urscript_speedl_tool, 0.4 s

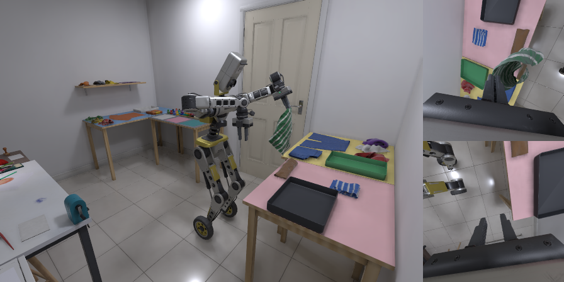R 178 397 1137, 7 100 -5, 78 -8 -62, 30. L 490 254 1322, 38 87 -32, -66 50 56, 2. Base. Camera 1429, -1 34 94, 100 2 0

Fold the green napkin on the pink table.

speedl(in_tool([0.000, 0.000, 0.000, 0.00, 0.00, 0.00]), a=5) # right
rq_move(186) # right
speedl(in_tool([0.000, 0.000, 0.000, 0.00, 0.00, 0.00]), a=5) # left
rq_move(255) # left
set_base([0.286, 0.000, 0.001])
